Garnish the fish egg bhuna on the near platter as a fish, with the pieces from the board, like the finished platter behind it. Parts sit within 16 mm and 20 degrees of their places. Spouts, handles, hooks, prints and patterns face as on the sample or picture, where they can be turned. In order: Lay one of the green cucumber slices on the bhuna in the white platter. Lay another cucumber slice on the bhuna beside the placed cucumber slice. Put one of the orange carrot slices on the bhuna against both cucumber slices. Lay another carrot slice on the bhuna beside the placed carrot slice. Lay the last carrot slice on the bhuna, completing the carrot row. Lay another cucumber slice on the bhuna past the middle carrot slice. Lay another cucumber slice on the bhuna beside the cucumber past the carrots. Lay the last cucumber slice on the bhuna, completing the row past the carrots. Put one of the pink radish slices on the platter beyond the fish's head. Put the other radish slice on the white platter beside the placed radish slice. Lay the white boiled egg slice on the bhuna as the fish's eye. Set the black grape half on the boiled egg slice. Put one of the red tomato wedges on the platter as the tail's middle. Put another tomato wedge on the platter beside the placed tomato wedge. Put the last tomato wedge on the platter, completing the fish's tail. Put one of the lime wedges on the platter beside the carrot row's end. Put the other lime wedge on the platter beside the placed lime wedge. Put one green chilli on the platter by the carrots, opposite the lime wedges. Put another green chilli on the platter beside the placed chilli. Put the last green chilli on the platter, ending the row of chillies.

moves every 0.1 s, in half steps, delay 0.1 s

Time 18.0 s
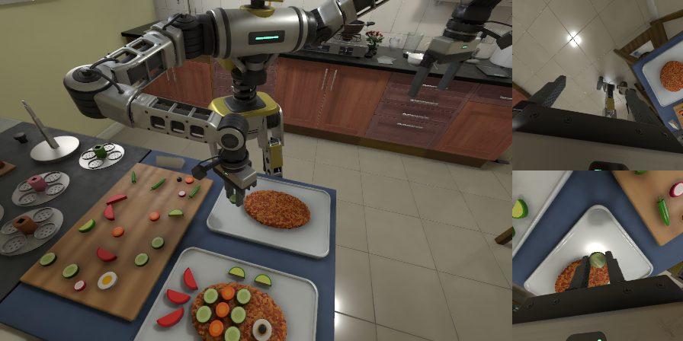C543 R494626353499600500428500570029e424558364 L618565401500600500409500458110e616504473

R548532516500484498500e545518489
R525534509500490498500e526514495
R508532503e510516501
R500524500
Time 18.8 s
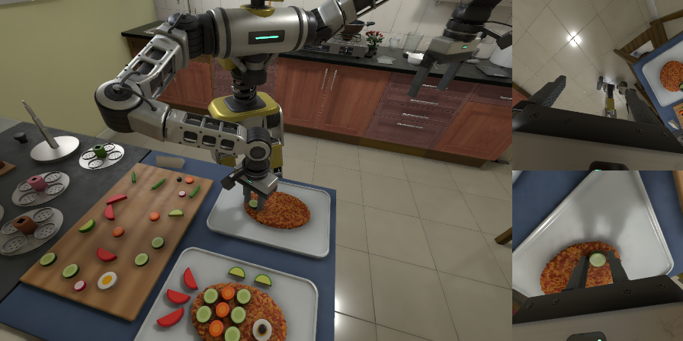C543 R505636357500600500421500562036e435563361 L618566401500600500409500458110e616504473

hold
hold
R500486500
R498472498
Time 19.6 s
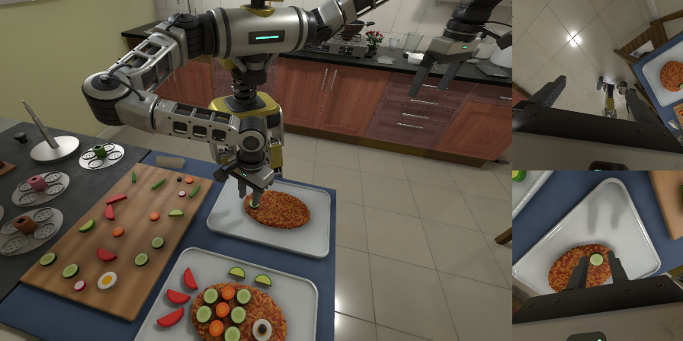C543 R500627355500600500421500562036e431560362 L618566401500600500409500458110e616504473

R416488458
R412496454
R410500452
R408500455
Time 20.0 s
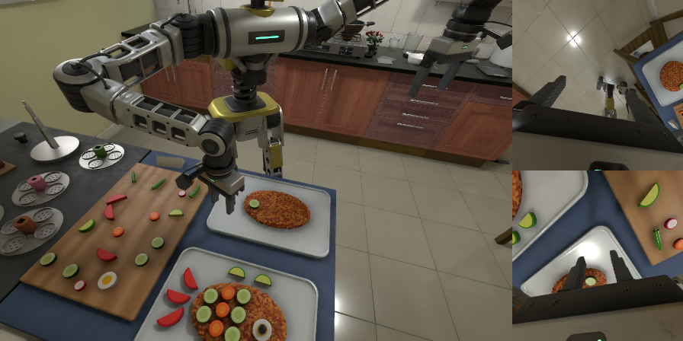C543 R481625345500600500421500562045e416556368 L618565401500600500409500458110e616504473

R408500455
R410502454
R412506456
R416510458
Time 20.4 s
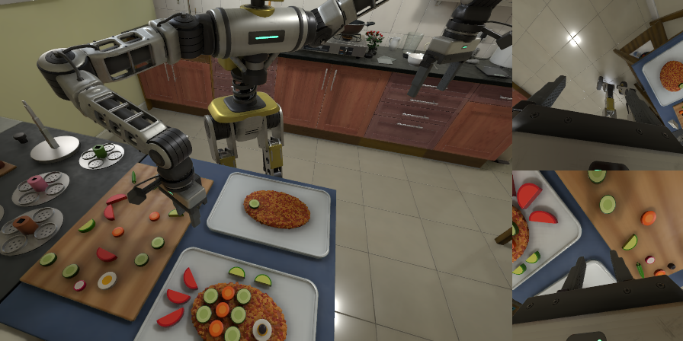C543 R462625336500600500421500562045e405554375 L618565401500600500409500458110e616504473

R427514462
R442516469
R459518479
R474520489
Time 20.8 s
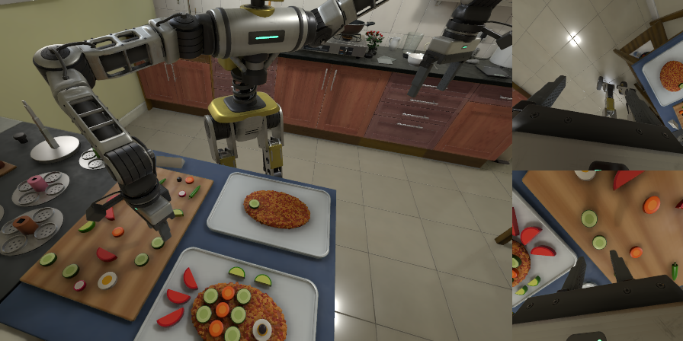C543 R447628328500600500421500562045e401553379 L618565401500600500409500458110e616504473

R487516495
R496510497500500500500
hold
R502502500
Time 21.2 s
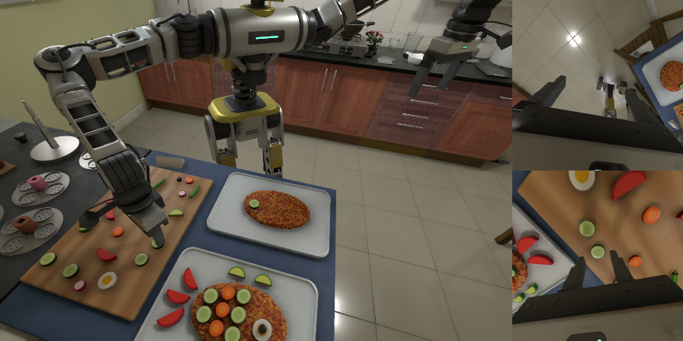C543 R444631327500600500421500562045e401554380 L618565401500600500409500458110e616504473

hold
hold
R500524502
R500544502e511508491
R500540500e511506491
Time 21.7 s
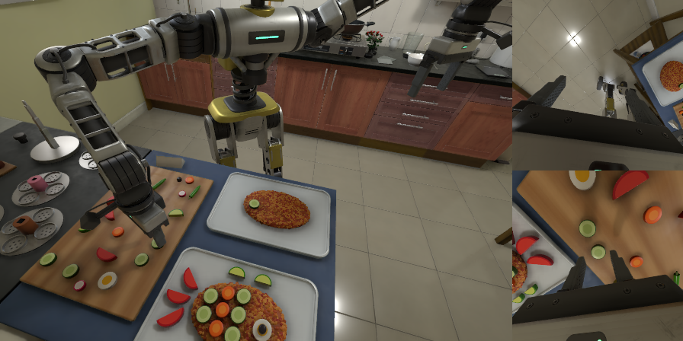C543 R445633327500600500421500562045e401555379 L618565401500600500409500458110e616504473

R500524498
hold
hold
R500500500
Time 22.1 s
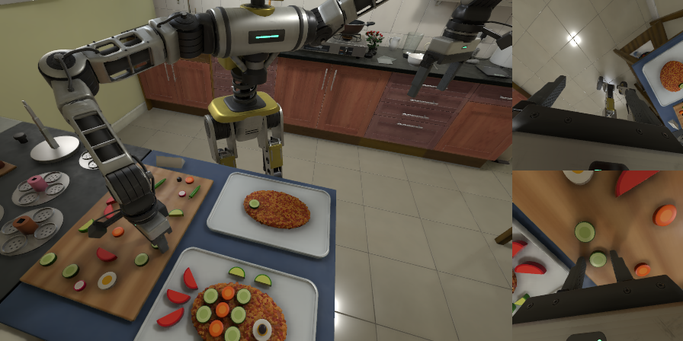C543 R445640327500600500421500562045e403556378 L618566401500600500409500458110e616504473

R500500500500500500483
hold
hold
hold
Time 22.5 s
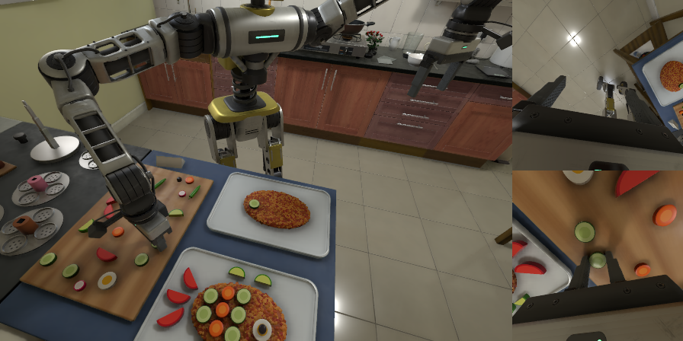C543 R445640327500600500421500562029e403556378 L618566401500600500409500458110e616504473

R500494500
R500482500
R500468500
R500456500
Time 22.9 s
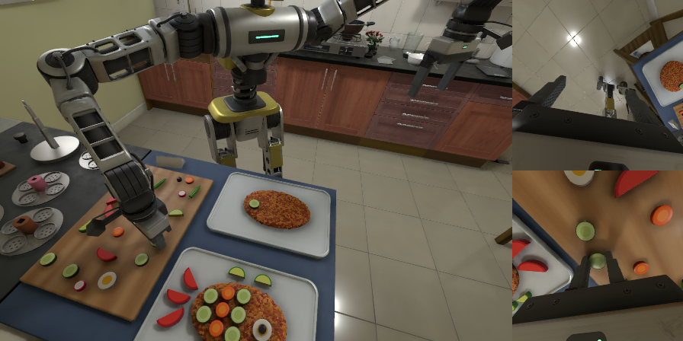C543 R445637327500600500421500562029e402555378 L618565401500600500409500458110e616504473

R500462500
R500482500
hold
hold
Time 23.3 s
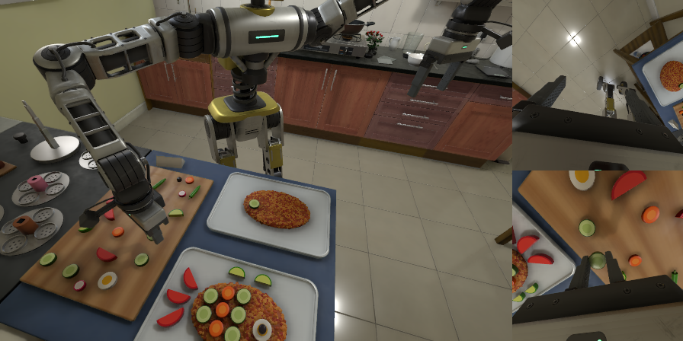C543 R444631327500600500421500562029e401553380 L618565401500600500409500458110e616504473

hold
R517490510
R535480522
R552474532
R565476540
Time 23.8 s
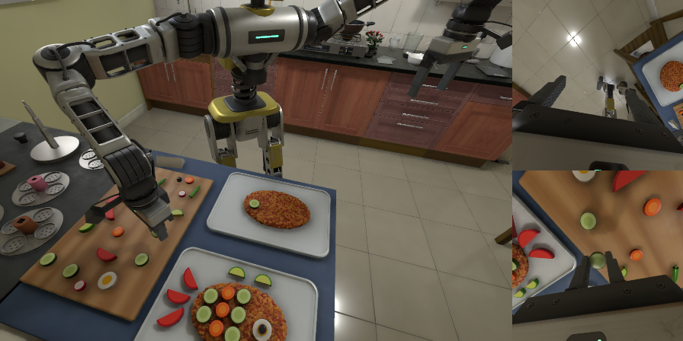C543 R448629329500600500421500562029e401553379 L618565401500600500409500458110e616504473

R578484547
R585492552
R587498556e535502470
R589500556
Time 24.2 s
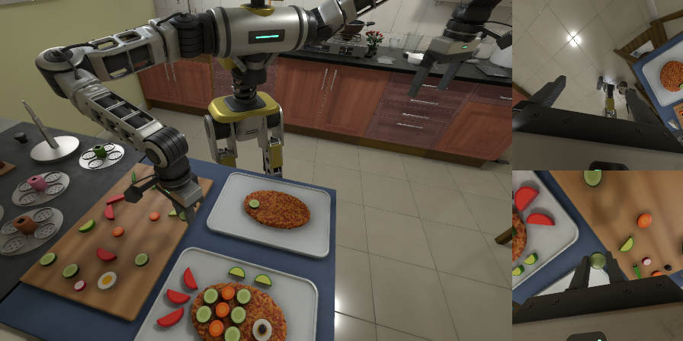C543 R464625339500600500421500562029e405554376 L618565401500600500409500458110e616504473

R589500554
R589500556
R587502556
R587502554
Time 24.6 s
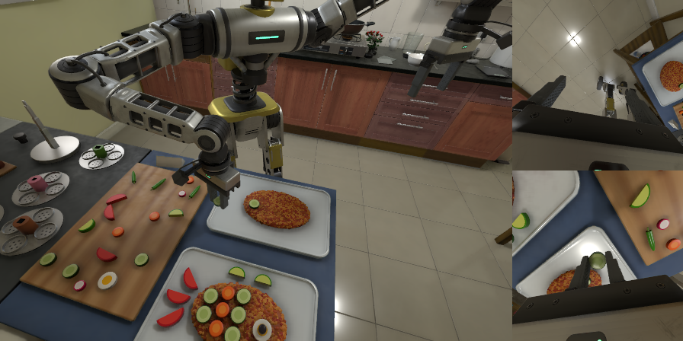C543 R484625351500600500421500562029e415556368 L618565401500600500409500458110e616504473

R583508550
R572516546
R557526535
R541532525
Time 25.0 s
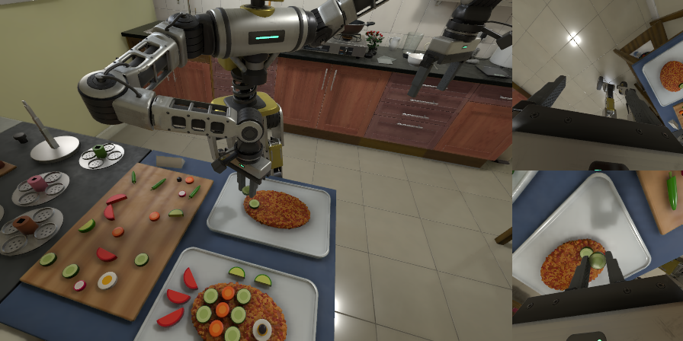C543 R501627362500600500421500562029e430560362 L618565401500600500409500458110e616504473

R522534513
R507532505
R500524500
R500516500500500500508
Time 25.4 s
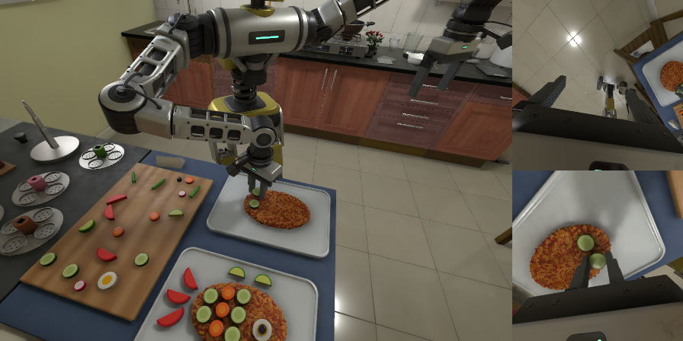C543 R507634366500600500421500562029e437565361 L618565401500600500409500458110e616504473

hold
hold
hold
hold
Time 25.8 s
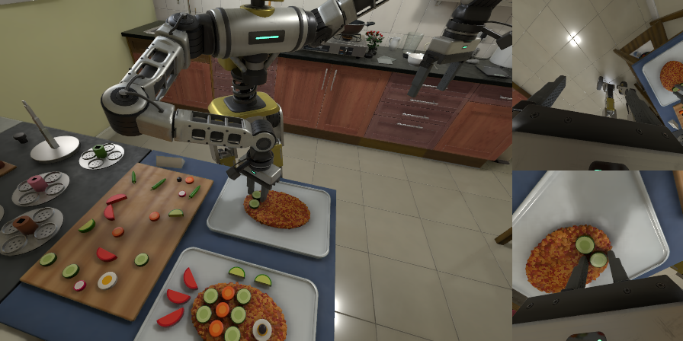C543 R507636366500600500421500562037e437566361 L618565401500600500409500458110e616504473

hold
R500486498e498486496
R496472500
R483462506500504500500
R465458512500510500504
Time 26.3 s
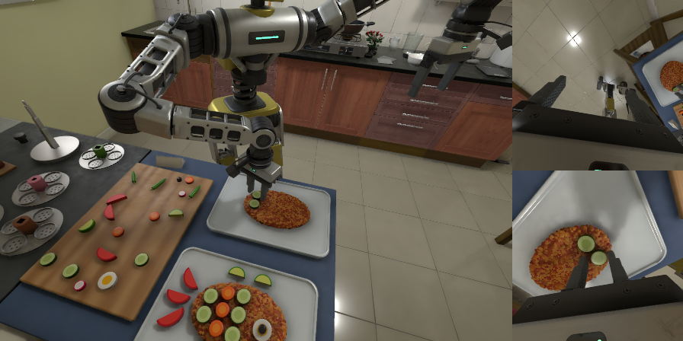C543 R507633366500600500421500562037e436563361 L618566401500600500409500458110e616504473

R442466517500514500500
R422476523500514500500
R409488529500514500500
R403496532502514500500
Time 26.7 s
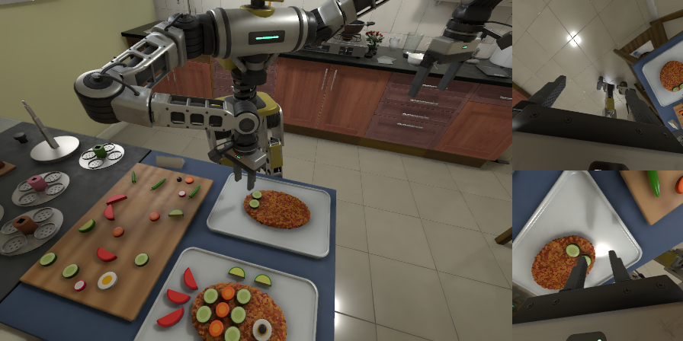C543 R495626369500600500427500569041e424559364 L618566401500600500409500458110e616504473

R403500532502512500500
R403502530500512500500
R405506530500512502500
R409508529502514502500
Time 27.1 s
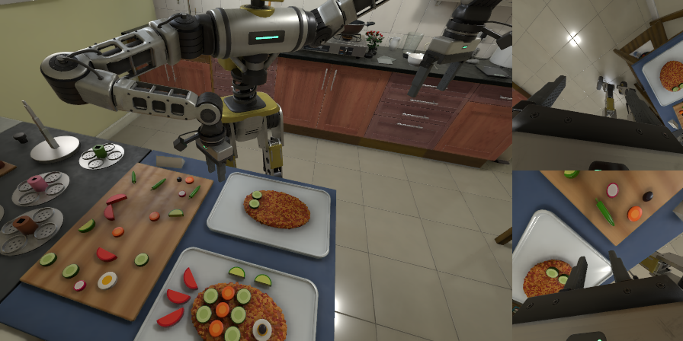C543 R474625376501600500434501575041e403555378 L618565401500600500409500458110e616504473

R422514525506514501500
R436518520506512501500
R455520513504512502500
R473520507500512500500
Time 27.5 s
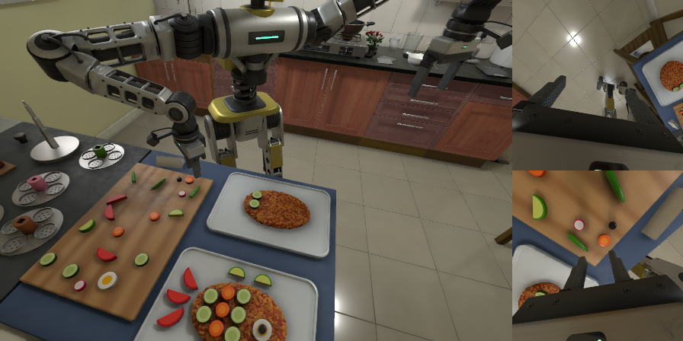C543 R457628382500600503442498581041e390550393 L618565401500600500409500458110e616504473

R486514502498508500500
R494510501
hold
hold
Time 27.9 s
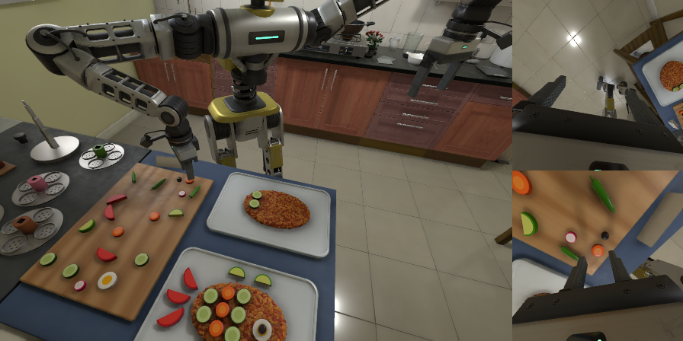C543 R453631383500600503447498585041e388549397 L618565401500600500409500458110e616504473

R500500500498500500500
hold
hold
hold
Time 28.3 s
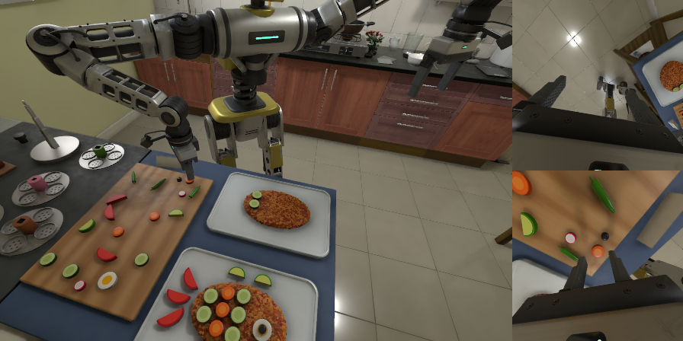C543 R453631383500600502447498585041e388549397 L618565401500600500409500458110e616504473

R500524500498500500500
R500544500
R500540500498500500500
R500522500
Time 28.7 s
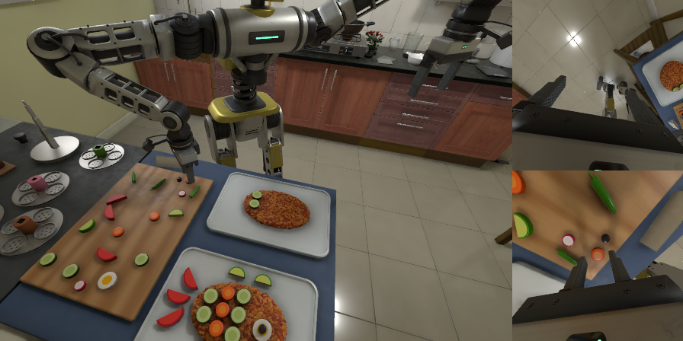C543 R453636383500600501447499585041e389550395 L618565401500600500409500458110e616504473

R502510500
hold
R500500500
R498498500500500500483
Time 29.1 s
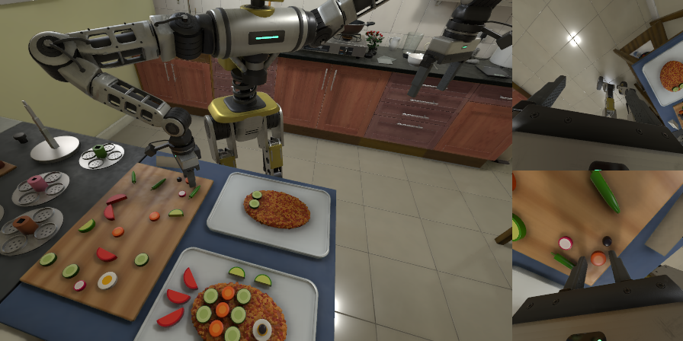C543 R453639383500600500447500585041e390551393 L618565401500600500409500458110e616504473

hold
R500500500
hold
R500498500
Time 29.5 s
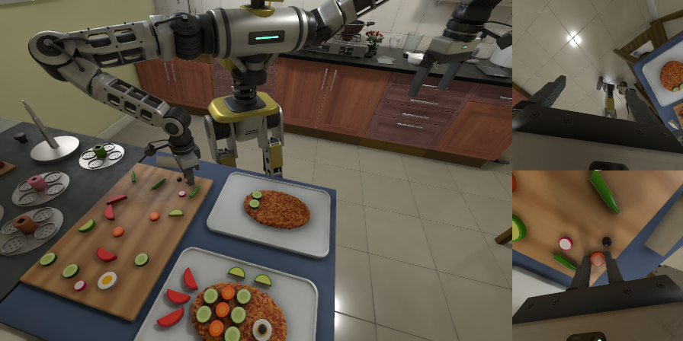C543 R453639383500600500447500585026e389551394 L618565401500600500409500458110e616504473

R500488500
R500476500500500500497
R500462500502500500500
R500456500506500499500
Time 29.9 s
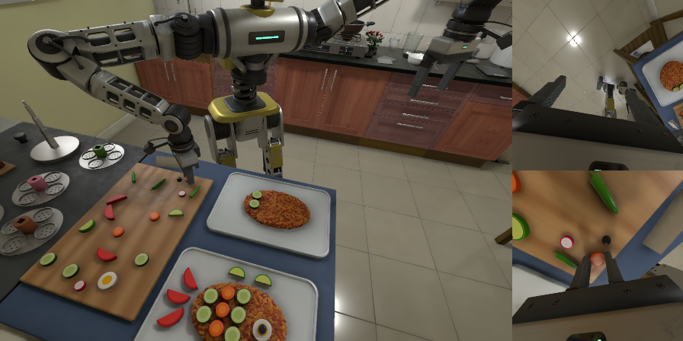C543 R453637383500600500447500585027e389550395 L618565401500600500409500458110e616504473

R500472500
hold
R500500502
hold
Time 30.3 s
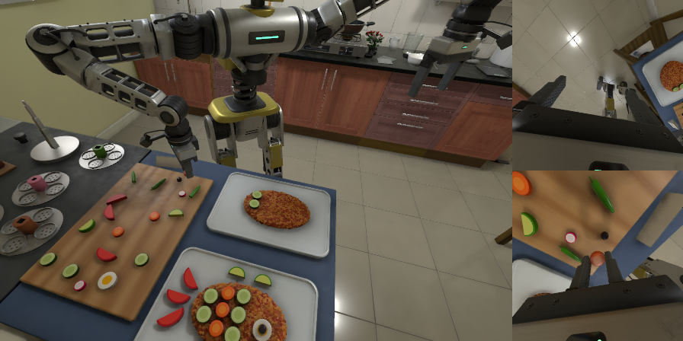C543 R453631383500600503447498585027e388549397 L618565401500600500409500458110e616504473

R504498500500502500500
R519490492500512500500
R538480483498522502500
R560476477496524502500
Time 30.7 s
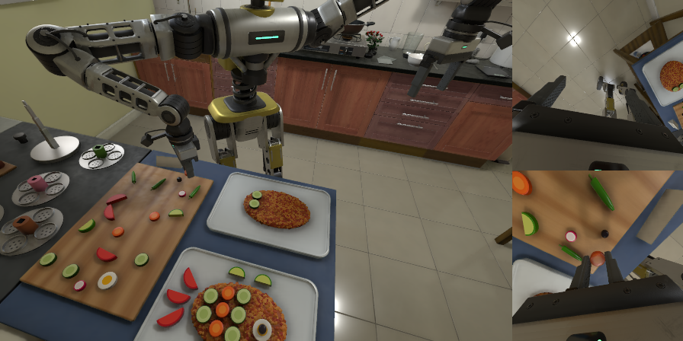C543 R454630382500600503450498587027e388549396 L618565401500600500409500458110e616504473

R575476471496526500500e552520427
R588484465496526498500e571522419
R598494462498526500500e584524415
R602500461500526500500e595524422
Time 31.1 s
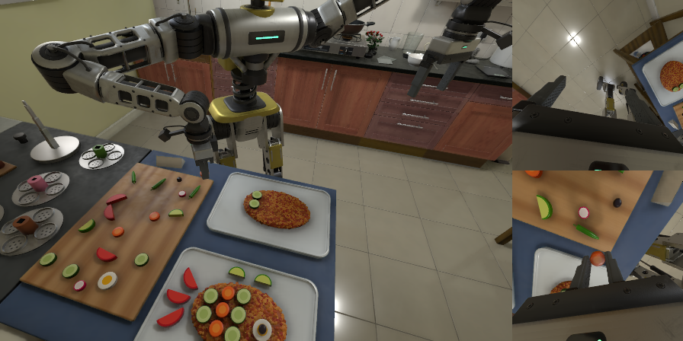C543 R470625376500600500468500595027e400554380 L618565401500600500409500458110e616504473

R604498459500526498500
R602500461500526498500
R600502462500526500500
R594508464498526500500
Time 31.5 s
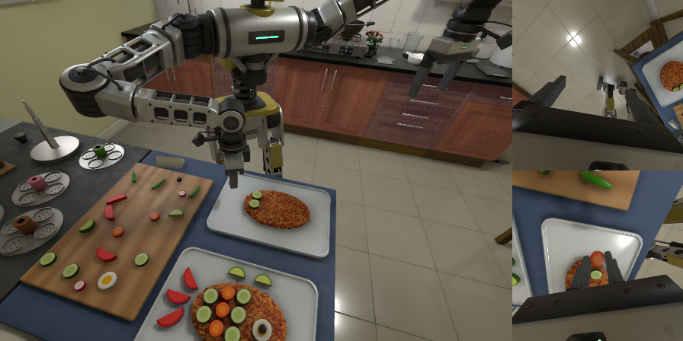C543 R492625368500600501487499599027e421559366 L618565401500600500409500458110e616504473

R585514468498526498500
R566524476500526498500
R548532482500524498500
R527536489500516500500
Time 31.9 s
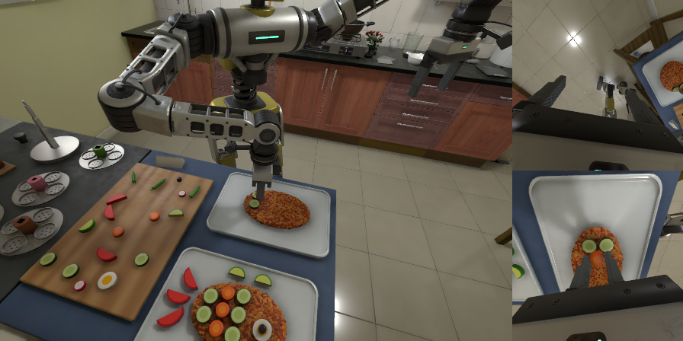C543 R510628361500600501507499600027e439563360 L618566401500600500409500458110e616504473

R507534495
R500526500
R500516500498498498510
R500506500498500500506
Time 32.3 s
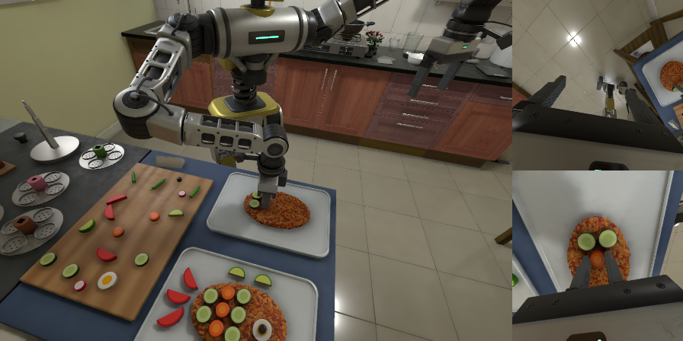C543 R514635359500600501514499599027e443567361 L618565401500600500409500458110e616504473

R498502502500500500500
hold
hold
hold
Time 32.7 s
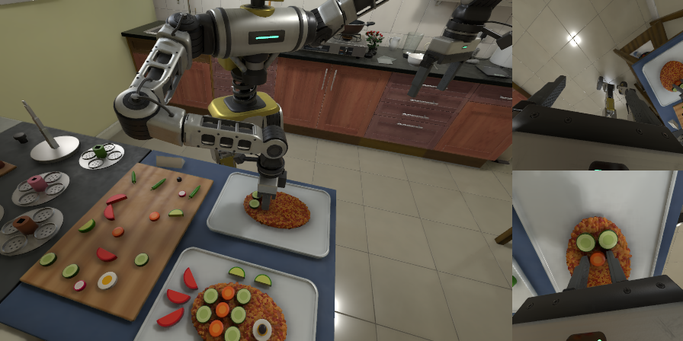C543 R514636359500600500514500599033e443567361 L618565401500600500409500458110e616504473

R500486500
R496470498500498500500
R479460496500488500500
R461458493500476500508
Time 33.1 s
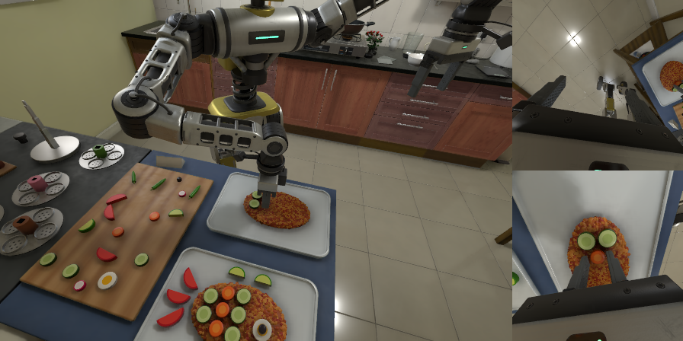C543 R513633359500600500513500599033e442566360 L618566401500600500409500458110e616504473

R436466490500470500500
R416476486500468500500
R401488484500470500500e409474529
R395496482500470500500e408472537
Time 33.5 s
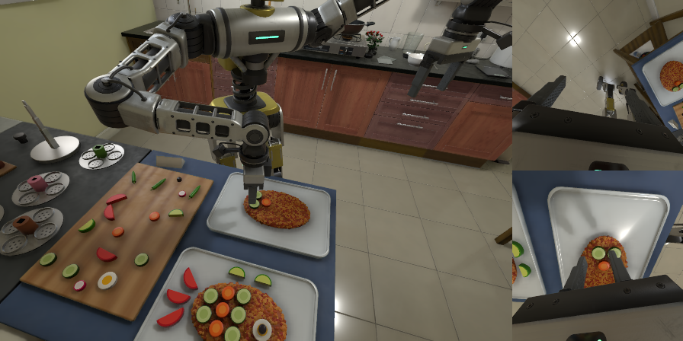C543 R500625357500600500493500600041e429560363 L618566401500600500409500458110e616504473

R391500483500470502500
R391500483500470502500
R393500483502468500500
R393502483502468500500
